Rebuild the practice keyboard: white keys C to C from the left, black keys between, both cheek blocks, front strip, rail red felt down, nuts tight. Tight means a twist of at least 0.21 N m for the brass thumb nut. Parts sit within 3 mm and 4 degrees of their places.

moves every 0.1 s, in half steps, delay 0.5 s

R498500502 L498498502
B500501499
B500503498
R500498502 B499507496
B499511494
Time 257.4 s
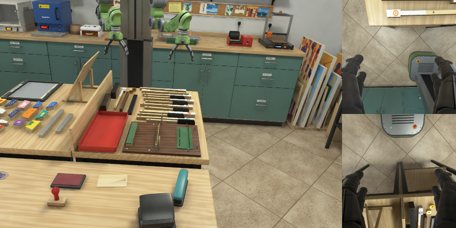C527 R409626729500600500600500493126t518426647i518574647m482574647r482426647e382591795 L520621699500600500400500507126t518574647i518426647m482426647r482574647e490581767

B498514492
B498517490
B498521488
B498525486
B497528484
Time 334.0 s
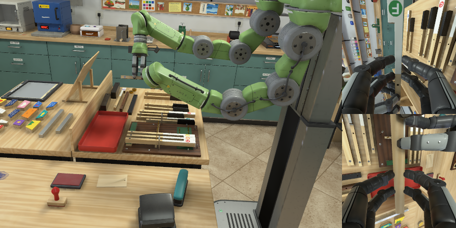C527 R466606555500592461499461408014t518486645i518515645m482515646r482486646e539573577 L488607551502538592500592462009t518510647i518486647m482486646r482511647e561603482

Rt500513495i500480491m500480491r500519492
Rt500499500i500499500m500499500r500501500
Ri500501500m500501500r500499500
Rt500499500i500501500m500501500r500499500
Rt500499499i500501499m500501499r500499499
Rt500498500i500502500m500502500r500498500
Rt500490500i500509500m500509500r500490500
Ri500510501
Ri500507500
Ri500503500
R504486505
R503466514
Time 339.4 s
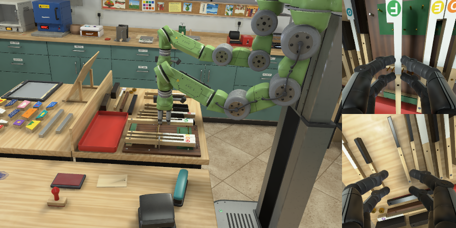C527 R494631611500600500467500406038t518474646i518527646m482527646r482473646e566584587 L498649527503598520495520402006t518509647i518487646m482488646r482510646e567606489

L502498499
hold
hold
L503500497498498501500
L505502496
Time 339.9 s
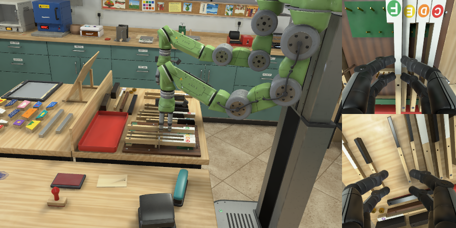C527 R494631611500600500467500406038t518474646i518527646m482527646r482473646e566584587 L499651519500600501495501400006t518509647i518487646m482488646r482510646e569606490

L504504499
L502504499t500483492i500526486m500524488
L502506499
L503508497
L501510497
L499506498
L502502499
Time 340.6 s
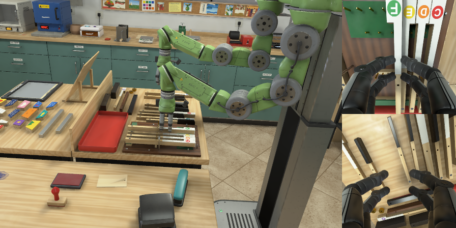C527 R494631611500600500467500406038t518474646i518527646m482527646r482473646e566584587 L499652519500600500496500400006t518509647i518487646m482488646r482510646e569607490

hold
hold
hold
Lt500491497i500514495m500513495r500488495
Lt500501500i500501500m500501500r500499500
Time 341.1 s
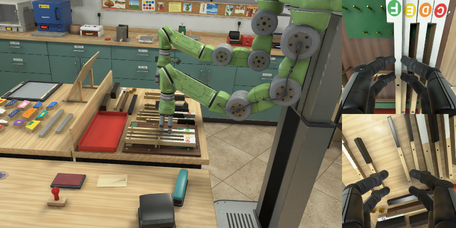C527 R494631611500600500467500406038t518474646i518527646m482527646r482473646e566584587 L499654519500600500496500400006t519509647i518487646m482488646r482510646e569607490

Li500499500m500499500r500501500
Lt500501500i500499500m500499500r500501500
Lt500501499i500498499m500499499r500502499
Lt500503499i500498499m500498499r500503499
Lt500507500i500495500m500495500r500506500
Lt500507500i500496500m500496500
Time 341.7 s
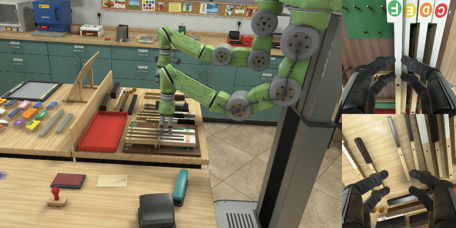C527 R494631611500600500467500406038t518474646i518527646m482527646r482473646e566584587 L499654519500600500496500400008t519510647i518486647m482487647r482511646e569608490

Lt500504500i500499500m500499500
Li500502500m500501500r500501500
L501496497t500499500
L501490497
L502476499
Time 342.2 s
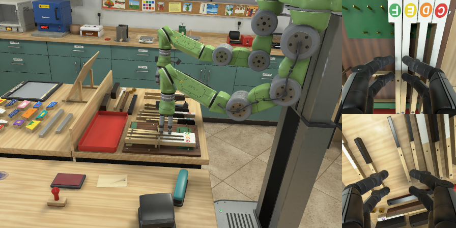C527 R494631611500600500467500406038t518474646i518527646m482527646r482473646e566584587 L499654519500600500496500400013t519513646i518483646m482484646r482513646e569608490

L502458499
L502446499
L501442497
L502454493500498500500
L498476484500496500500
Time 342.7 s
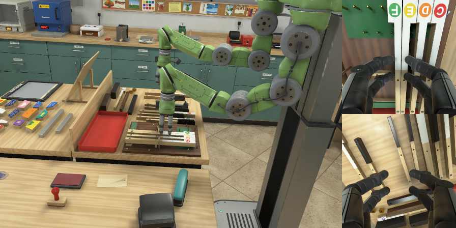C527 R494631611500600500467500406038t518474646i518527646m482527646r482473646e566584587 L499653519500600500496500400019t519518647i518483646m482482646r482517646e569607490

L492492467500492500500
L486494445500486500500
L483492421500480500500
L482492400500474500500
L482490385500470500500
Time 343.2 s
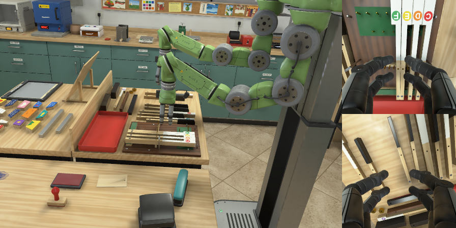C527 R494631611500600500467500406038t518474646i518527646m482527646r482473646e566584587 L499642519500600500496500400018t519517647i518483646m482483646r482517646e568601490

L488488376500468500500
L496488375498468501500
L503488377498468501500
L511488376498468501500
L517488376497466499500
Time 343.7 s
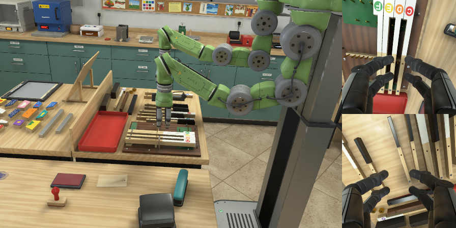C527 R494631611500600500467500406038t518474646i518527646m482527646r482473646e566584588 L495639502500600500511501401018t519517647i518483646m482483646r482517646e567600485

L523488380497466499500
L530488382498468501500
L539488383498468501500
L546488384500468500500
L552488389499468498500
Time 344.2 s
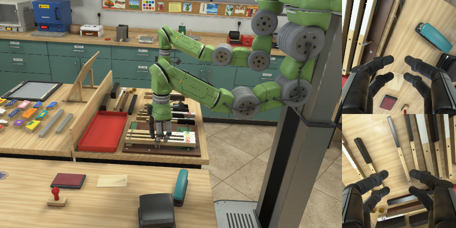C527 R494631611500600500467500406038t518474646i518527646m482527646r482473646e566584588 L494636469500600501540501408018t519517647i518483646m482483646r482517646e567598474

L557488391497468499500
L563488395498468501500
L569490399498468501500
L575488404497468499500
L579488408499468498500
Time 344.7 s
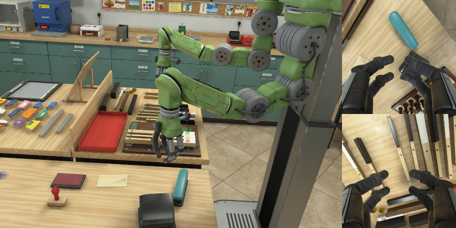C527 R494631611500600500467500406038t518474646i518527646m482527646r482473646e566584588 L502633437499600501566501425018t519517647i518483646m482483646r482517646e571595463

L585488414499468498500
R503500501 L591488419497466499500
L594488426497468499500
L594488433500470500500
L588490444500472500500
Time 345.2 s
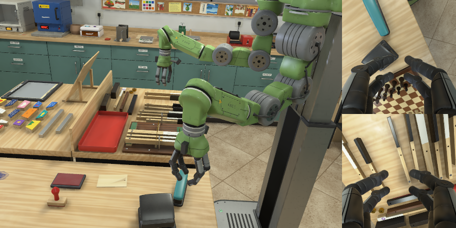C527 R494631611500600500467500406038t518474646i518527646m482527646r482473646e566584588 L517631412499600500583501445018t519517647i518483646m482483646r482517646e576592455

L576490457497476499500
L557492470497482499500
L538494481499488498500
L521498492
hold
